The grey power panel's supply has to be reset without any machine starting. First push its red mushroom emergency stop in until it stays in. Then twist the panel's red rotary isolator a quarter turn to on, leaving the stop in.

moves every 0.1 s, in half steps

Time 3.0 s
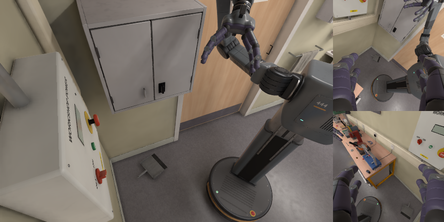C549 R557588385477561424404500529151t522413676i522587676m478587676r478413676e594635493 L626598293449558564553462576151t522588676i522412676m478412676r478588676e737631261

Rt500501500i500499500m500499500r500501500
R497502494496502498500t500509500i500491500m500491500r500509500
R494506483493506493500t500512500i500488500m500488500r500512500
R489510471487508489500t500511500i500489500m500489500r500511500
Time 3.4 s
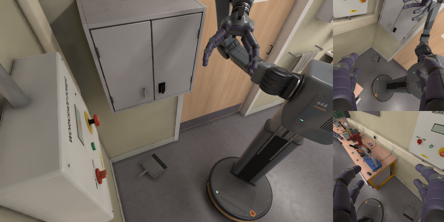C549 R556589383477558422405505531136t522423676i522577676m478577676r478423676e594636493 L626598293449558564553462576151t522588676i522412676m478412676r478588676e737631261

R482514462483512484500t500508499i500490499m500490499r500510499
R476518455480514480500t500505500i500489500m500489500r500511500
R475520451478516478500t500505500i500489500m500489500r500511500
R475522451476516478500t500506500i500488500m500488500r500512500
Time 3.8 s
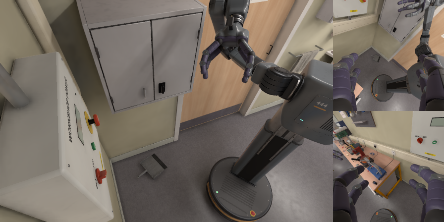C549 R550593372477550416411525539116t522430676i522565676m478565676r478435676e596637493 L625598293450558564553462576151t522588676i522412676m478412676r478588676e737631261

R472522455476518478500t500508500i500489500m500489500r500511500
R472524457476518478500t500508500i500489500m500489500r500511500
R472526459476516476500t500508500i500488500m500488500r500512500
R470526461476516476500t500509500i500488500m500488500r500512500
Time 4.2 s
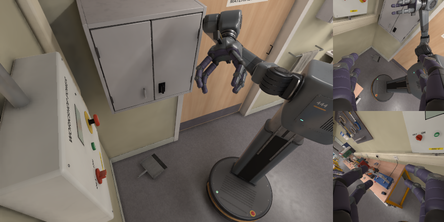C549 R544598363474539412424548544092t522440676i522551676m478551676r478449676e599638494 L626598293450558564553462576151t522588676i522412676m478412676r478588676e737631261

R468528463478516478500t500509500i500488500m500488500r500512500
R467530467478518478500t500509500i500488500m500488500r500512500
R467530471478518476500t500509500i500488500m500488500r500512500
R465530472478518476500t500511500i500488500m500488500r500512500
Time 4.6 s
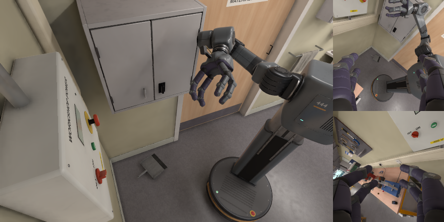C549 R536604355469530410440567543067t522451676i522537676m478537676r478463676e601638495 L625598293450558564553462576151t522588676i522412676m478412676r478588676e737631261

R462530474478518478500t500512500i500488500m500488500r500512500
R462532476478518478500t500512500i500489500m500489500r500511500
R460534478478518476500t500512500i500494500m500494500r500506500
R458534482478518476500t500512500i500496500m500496500r500504500
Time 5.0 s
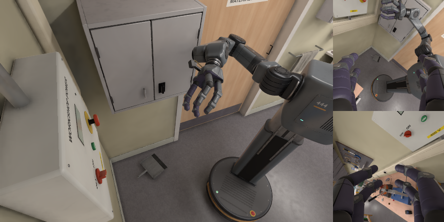C549 R527611350462521410459583537041t522466676i522526676m478526676r478474676e602635496 L625598293449558564553462576151t522588676i522412676m478412676r478588676e737631261

R455532485478520478500t500501499i500498499m500498499r500502499
R453532489478520478500t500506498i500488497m500488497r500512497
R451534491480520478500t500505500i500499500m500499500r500501500
R448534493480520478500t500503501
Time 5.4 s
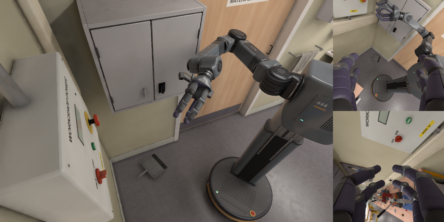C549 R516618347452515414480594527028t522474675i522520675m478520675r478480675e601628495 L626598293449558564553462576151t522588676i522412676m478412676r478588676e737631261

R448534495480522478500t500502501e489432491
R450530499482520480500t500502500e491416485
R456524502486516482500
R460522502487516485500i500501500m500501500
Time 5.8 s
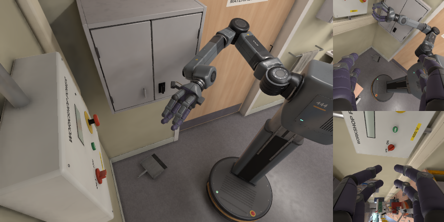C549 R505624347442512419497599516029t522475676i522524676m478524676r478476676e598612492 L625598293449558564553462576151t522588676i522412676m478412676r478588676e737631261

R455524504486518482500
R445528509484522480500e480418460
R435530512484524480500
R430530513484526478500
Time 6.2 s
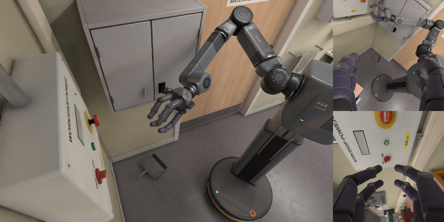C549 R492630349432512428514599504030t522476676i522525676m478525676r478476676e593595484 L626598293449558564553462576151t522588676i522412676m478412676r478588676e737631261

R428530515484526478500
R428528517484526478500
R428524519486526479500
R426522521488528479500
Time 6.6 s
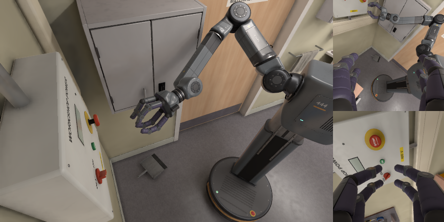C549 R475637354421518441530595488030t522476676i522525676m478525676r478476676e586588475 L625598293449558564553462576151t522588676i522412676m478412676r478588676e737631261

R421522522488528479500
R419522524490528477500
R423518525492526479500
R432512521494524481500
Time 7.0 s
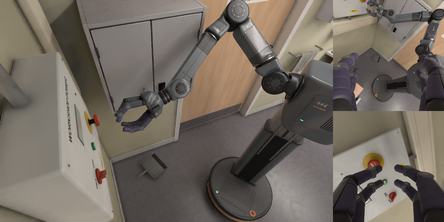C549 R457642359415527456541588475030t522476676i522525676m478525676r478476676e578582465 L625598293449558564553462576151t522588676i522412676m478412676r478588676e737631261

R446508519495520485500
R462504514497514490500
R479500508497508494500
hold
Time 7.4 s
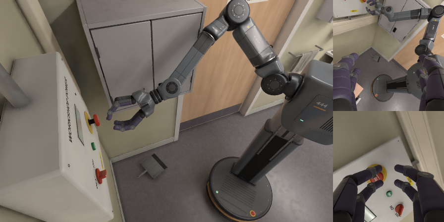C549 R450643362413532463545584468030t522476676i522525676m478525676r478476676e575578458 L625598292449558564553462576151t522588676i522412676m478412676r478588676e737631261

hold
hold
R498500500
R486498495
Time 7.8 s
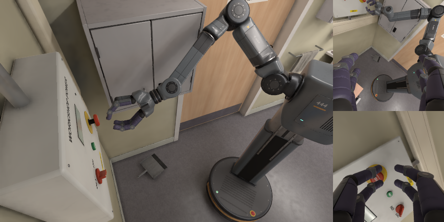C549 R449643362413532463544584468030t522476676i522525676m478525676r478476676e575578458 L626598293449558564553462576151t522588676i522412676m478412676r478588676e737631261

R475496489
R471496489
R471496489
R473496489
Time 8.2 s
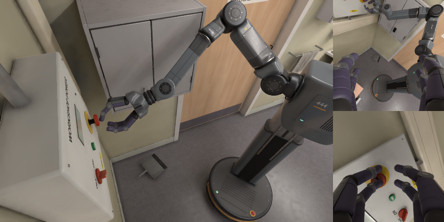C549 R443642359413532463545584468030t522476676i522525676m478525676r478477675e571580455 L625598293449558564553462576151t522588676i522412676m478412676r478588676e737631261

R477498492
R479500492r500496502
R477502490r500494502
R481506490
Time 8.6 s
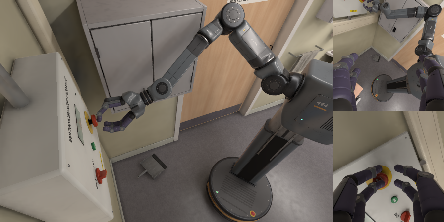C549 R440641359413531462544584468030t522476676i522525676m478525676r478481673e569581453 L626598293449558564553462576151t522588676i522412676m478412676r478588676e737631261

R481506490r500493503
Rr500491505
Rr500489506
R485508490r500487506
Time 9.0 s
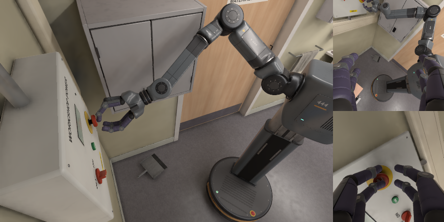C549 R440641359413531462544584468030t522476676i522525676m478525676r478483672e568582453 L627598293449558564553462576151t522588676i522412676m478412676r478588676e737631261

Rr500485507
R489508493r500483507
R510508501r500482507
R531506507r500481507
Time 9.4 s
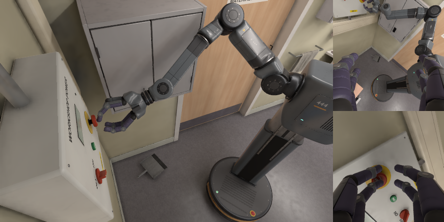C549 R442642359413531462544584468030t522476676i522525676m478525676r478473677e569582454 L626598293449558564552462576151t522588676i522412676m478412676r478588676e737631261

R547500495494504497500r500485504
R557496476486506499500r500499500
R559490452484508500500r500509497 L508498503
R553488433484508502500r500511496 L506498503
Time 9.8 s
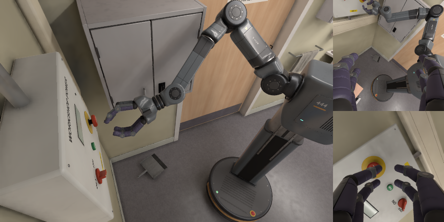C549 R454640351411528463543580458030t522476676i522525676m478525676r478469678e572580455 L626598293450558564553462576151t522588676i522412676m478412676r478588676e737631261

R542490420483506504500r500508497
R533492413483504506500
R527492408485502507500e455528463
R525488412485502507500r500501500e454530457
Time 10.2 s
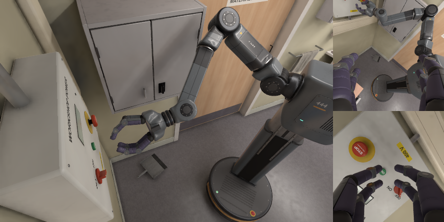C549 R461638332409520463538576448030t522476676i522525676m478525676r478475676e564584449 L625598292450558564553462576151t522588676i522412676m478412676r478588676e737631261

R522488418487502509500e454536459
R520490424487500509500e453548463
R513492429487500511500
R507494434487500513500e474508439
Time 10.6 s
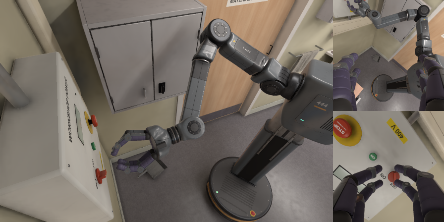C549 R464636316407510463532573440030t522476676i522525676m478525676r478475676e554592439 L626598293449558564553462576151t522588676i522412676m478412676r478588676e737631261

R502496438489498513500e484492434
R501496448489498511500
R501498466491498507500
R501498486
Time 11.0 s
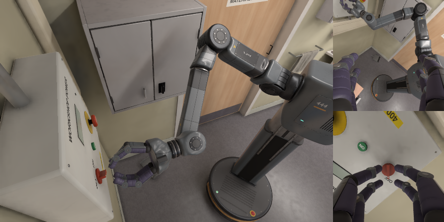C549 R464635306407501462527571435030t522476676i522525676m478525676r478475676e551592427 L626598292450558564553462576151t522588676i522412676m478412676r478588676e737631261

hold
hold
hold
hold
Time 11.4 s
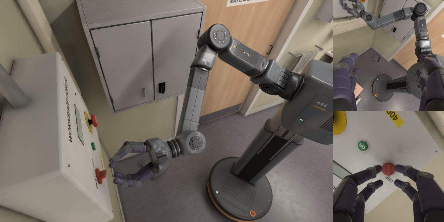C549 R464635307408501462527571435030t522476676i522525676m478525676r478475676e551592427 L626598293449558564553462576151t522588676i522412676m478412676r478588676e737631261

R490500495500500502500t500502500i500497500m500497500r500503500
R481500490t500504500i500495500m500495500r500505500
R475500489t500504500i500495500m500495500r500505500
R475498489t500504500i500495500m500495500r500505500
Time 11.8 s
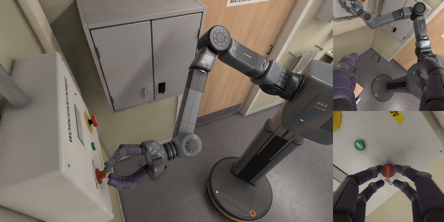C549 R460635304407500462527571435022t522479676i522520676m478520676r478480676e550592424 L626598292449558564553462576151t522588676i522412676m478412676r478588676e737631261

R479498492t500504500i500495500m500495500r500505500
R484500494t500504500i500495500m500495500r500505500
R490498497t500504500i500495500m500495500r500505500
R494498497t500504500i500495500m500495500r500505500
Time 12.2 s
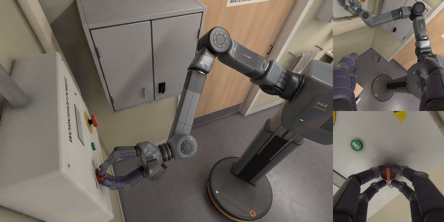C549 R456635303407500462527571435011t522484676i522515676m478515676r478485676e550592422 L626598293450558564553462576151t522588676i522412676m478412676r478588676e737631261

Rt500504500i500495500m500495500r500505500
R498500500t500504500i500495500m500495500r500505500 L500500500
R496500500t500504500i500499500m500495500r500505500
Rt500501500i500498499m500499499r500502499
Rt500508496i500486494m500487494r500513494
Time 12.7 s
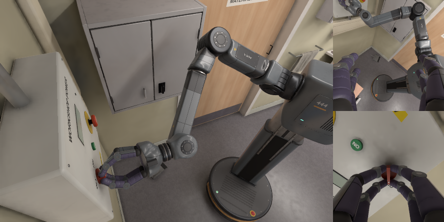C549 R456634303408500462527571435006t522487676i522513676m478512676r478489676e550592421 L626598293449558564553462576151t522588676i522412676m478412676r478588676e737631261

Rt500516492i500474487m500475487r500524487
R498500500498500500500t500522488i500466481m500467481r500532481
R498500500490500497500t500521489i500468482m500469482r500531482
R498500500481500492500
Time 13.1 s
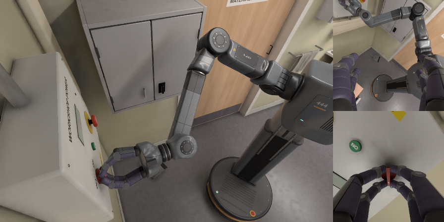C549 R456635303408500462528567431002t522488675i522510675m478510675r478491675e550593422 L626598293450558564553462576151t522588676i522412676m478412676r478588676e737631261

R498500500459500484500r500530483
R498500500438500476500i500470483
R498500500419500468500
R498500500407500463500
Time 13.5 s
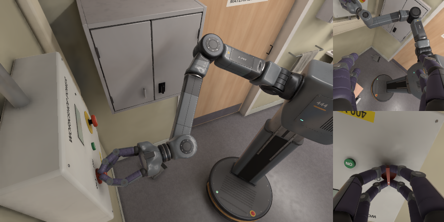C549 R456634303407500463537519409002t522488675i522510675m478510675r478491675e547602426 L626598293449558564553462576151t522588676i522412676m478412676r478588676e737631261

R500500500401498460500
R500500498401498460500
R500500498409498463500
R500500498419500468500
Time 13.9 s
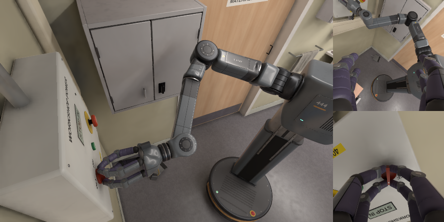C549 R456634303407500462532447422002t522488675i522510675m478510675r478491675e544611429 L626598293450558564553462576151t522588676i522412676m478412676r478588676e737631261

R500500498436500476500
R500500498455500484500
R500500496477498492500
hold
